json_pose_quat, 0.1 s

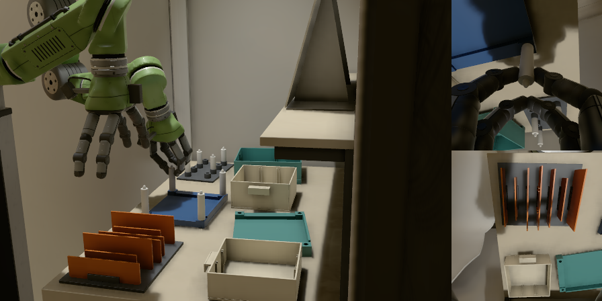R 402 -242 205, 0 0 -100, -1 100 0, 126, tips 18 -96 132, 18 95 133, -18 95 133, -18 -95 133. L 369 164 79, 12 33 -94, -94 35 0, 9, tips 19 12 145, 18 -13 145, -18 -4 146, -18 6 146. Base. Camera 794 -1053 447, -23 94 -25, 97 23 -2
{"right": {"position": [0.402, -0.242, 0.205], "rotation": [0.002, 0.007, -1.000, -0.001], "gripper": 0.126, "thumb": [0.018, -0.096, 0.132], "index": [0.018, 0.095, 0.133], "middle": [-0.018, 0.095, 0.133], "ring": [-0.018, -0.095, 0.133]}, "left": {"position": [0.369, 0.164, 0.079], "rotation": [0.148, -0.561, 0.808, 0.102], "gripper": 0.009, "thumb": [0.019, 0.012, 0.145], "index": [0.018, -0.013, 0.145], "middle": [-0.018, -0.004, 0.146], "ring": [-0.018, 0.006, 0.146]}, "base": [0.000, 0.000, 0.000]}

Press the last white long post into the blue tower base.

{"right": {"position": [0.433, -0.242, 0.207], "rotation": [0.003, 0.055, -0.998, -0.001], "thumb": [0.018, -0.084, 0.141], "index": [0.018, 0.083, 0.141], "middle": [-0.018, 0.083, 0.141], "ring": [-0.018, -0.083, 0.141]}, "left": {"position": [0.369, 0.164, 0.077], "rotation": [0.148, -0.562, 0.807, 0.102], "gripper": 0.004, "thumb": [0.019, 0.013, 0.145], "index": [0.018, -0.014, 0.145], "middle": [-0.018, -0.005, 0.146], "ring": [-0.018, 0.007, 0.146]}}
